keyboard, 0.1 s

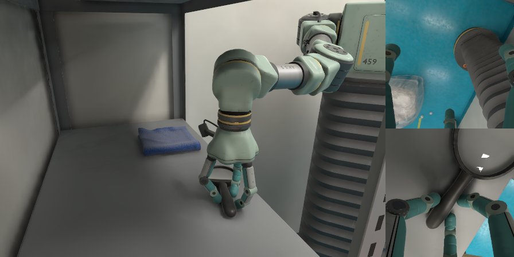R 75 312 462, 0 100 0, 100 0 9, 28, tips 0 -24 147, 17 10 146, -19 12 146. L 564 124 475, 0 100 0, -90 0 44, 142, tips 0 82 147, 71 -41 147, -71 -41 147. Camera 1275, 0 34 94, 100 0 0

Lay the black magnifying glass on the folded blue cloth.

R> x28 thumb 0 6 -3 index -6 -4 -5 middle 6 -4 -4
